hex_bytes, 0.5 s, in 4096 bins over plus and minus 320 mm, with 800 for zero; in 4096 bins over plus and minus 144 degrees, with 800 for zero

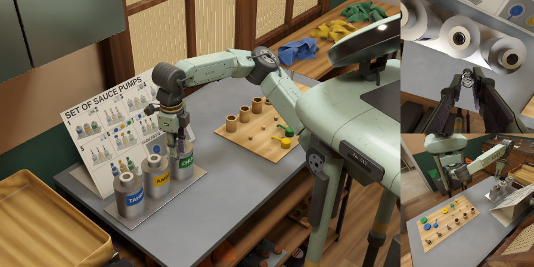R -96 862 1076, 1 100 0, 38 -1 93, 18. Base. Camera 1042, -2 60 80, 100 3 0

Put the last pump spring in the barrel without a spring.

A1059C7A8800800800E08800800800
